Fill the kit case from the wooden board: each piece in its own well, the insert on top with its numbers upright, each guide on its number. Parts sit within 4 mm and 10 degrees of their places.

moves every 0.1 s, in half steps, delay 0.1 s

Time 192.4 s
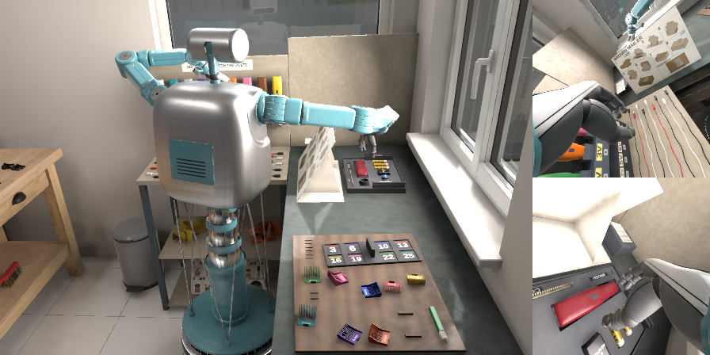C526 R603693696500600502464498593067t515506624i521587626m504588625e577628622 L444633727500600500402500482030t515476625i521431625m504431625e347588722

B446481469
B453483473
B463486478
B475491485
B488496493
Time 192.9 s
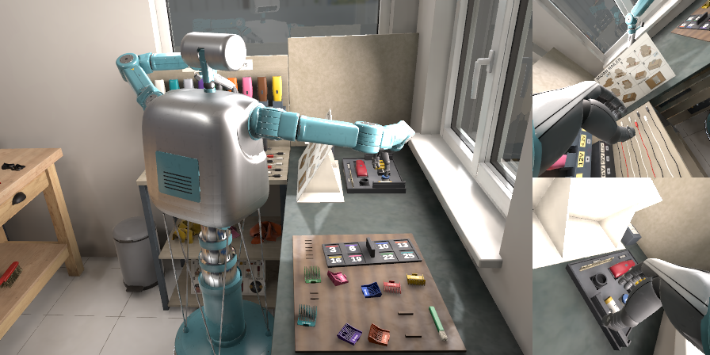C526 R606693650500600502474498597067t515506624i521587626m504588625e571628574 L452632697500600500400500493030t515476625i521431625m504431625e355588701

B494497496
B488492493
B476485485
B463478478
B454473473
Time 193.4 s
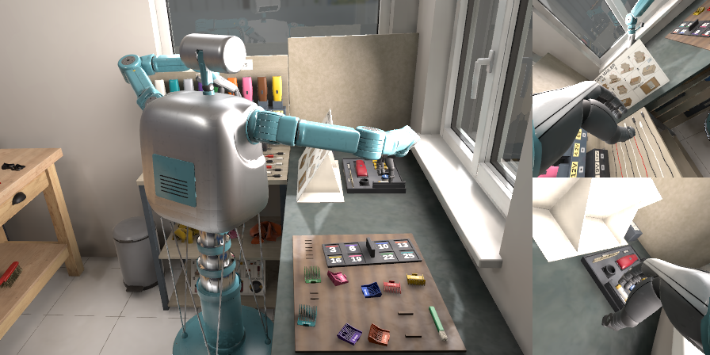C526 R608694632500600502479498598067t515506624i521587626m504588625e570628557 L456633685500600500400500497030t515476625i521431625m504431625e360588693

B449470471
B448469470
B449470470
B454473472
B461477477
